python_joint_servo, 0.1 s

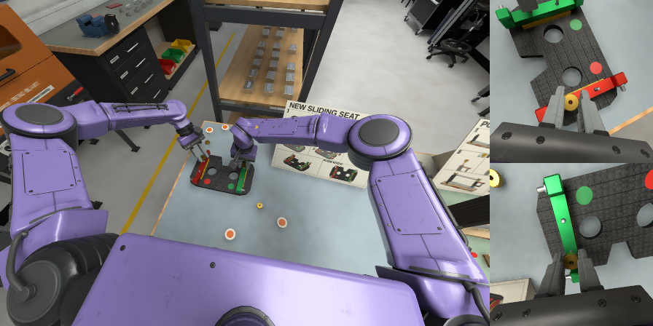R joints 99 -2 61 77 87 75 -124, 478 71 74, 0 0 -100, 9 100 0, 23. L joints 107 47 43 84 -17 -80 88, 488 257 78, -30 -40 -87, -81 59 0, 23. Torso joints 823. Base. Head 9 58. Camera 119 11 675, 52 8 -85, 16 -99 0
right.servo_j([1.735, -0.033, 1.057, 1.340, 1.512, 1.312, -2.160])
right.gripper.move(0.023)
left.servo_j([1.862, 0.823, 0.752, 1.459, -0.305, -1.390, 1.533])
left.gripper.move(0.023)
torso.move(0.823)
base.move(0.000, 0.000, 0.000)
head.move(0.157, 1.014)

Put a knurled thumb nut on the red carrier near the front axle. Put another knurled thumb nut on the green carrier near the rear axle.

right.servo_j([1.733, -0.033, 1.056, 1.339, 1.511, 1.310, -2.159])
right.gripper.move(0.000)
left.servo_j([1.860, 0.823, 0.752, 1.461, -0.311, -1.382, 1.529])
left.gripper.move(0.000)
